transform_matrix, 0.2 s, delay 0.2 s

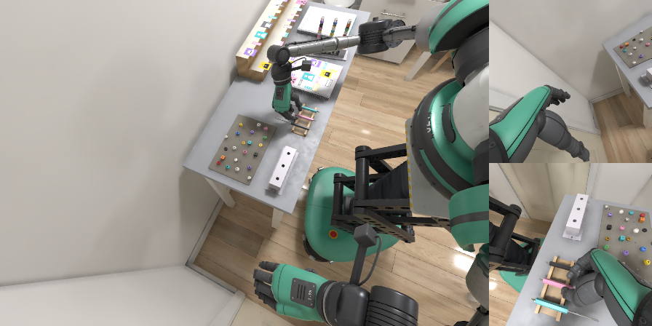R 383 -182 855, -55 -17 -82, 26 89 -36, 8, tips 15 30 124, 16 63 125, 6 44 74, -10 40 66, -22 39 60. L 356 347 1017, 0 0 -100, -100 0 0, 96, tips 15 12 123, 21 -106 124, 4 -106 125, -13 -107 122, -28 -104 102. Base. Camera 405 320 1537, 17 -36 -92, -97 -22 -10
right matrix: -0.791 0.265 -0.551 0.383 0.417 0.893 -0.169 -0.182 0.447 -0.363 -0.817 0.855; gripper: 0.008; thumb: 0.015 0.030 0.124; index: 0.016 0.063 0.125; middle: 0.006 0.044 0.074; ring: -0.010 0.040 0.066; little: -0.022 0.039 0.060
left matrix: 0.000 -1.000 0.000 0.356 -1.000 0.000 0.000 0.347 0.000 0.000 -1.000 1.017; gripper: 0.096; thumb: 0.015 0.012 0.123; index: 0.021 -0.106 0.124; middle: 0.004 -0.106 0.125; ring: -0.013 -0.107 0.122; little: -0.028 -0.104 0.102
base: 0.000 0.000 0.000

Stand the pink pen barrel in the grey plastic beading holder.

right matrix: -0.792 0.267 -0.549 0.382 0.419 0.892 -0.169 -0.182 0.445 -0.364 -0.818 0.851; gripper: 0.009; thumb: 0.015 0.029 0.124; index: 0.015 0.063 0.125; little: -0.021 0.039 0.060
